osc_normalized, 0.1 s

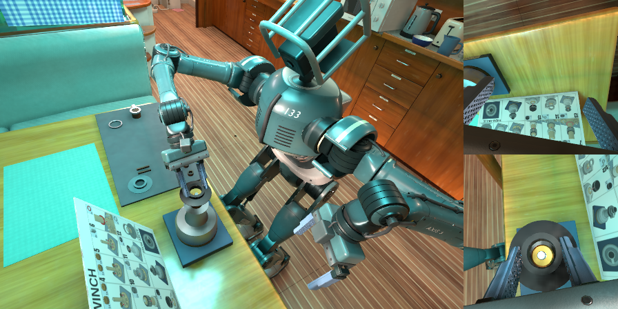R 430 57 231, 1 57 -82, 100 0 1, 46. L 317 358 253, 29 -18 -94, 50 86 -1, 110. Base. Camera 630 449 772, -45 -57 -68, -83 55 9

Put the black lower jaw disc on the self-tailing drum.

[-0.006, 0.000, -0.013, 0.000, 0.000, 0.000, 0.34, 0.000, 0.000, 0.000, 0.000, 0.000, 0.000, -1.00, 0.000, 0.000, 0.000]
